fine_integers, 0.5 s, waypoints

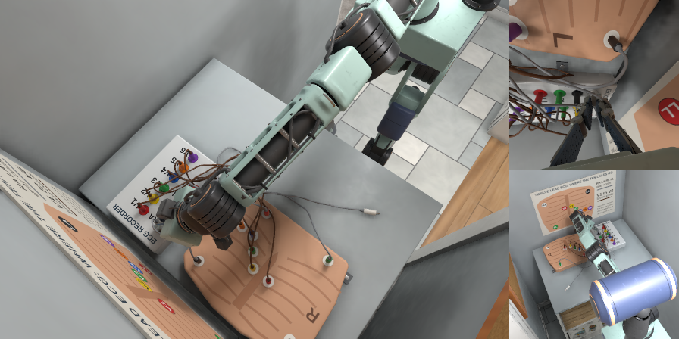R 797 -136 82, 23 -52 -82, 92 39 1, 10. Base. Camera 800 171 828, -28 -28 -92, -61 79 -5
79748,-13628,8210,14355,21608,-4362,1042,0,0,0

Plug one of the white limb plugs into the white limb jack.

79619,-13491,6523,14361,21628,-4346,0,13,6,0
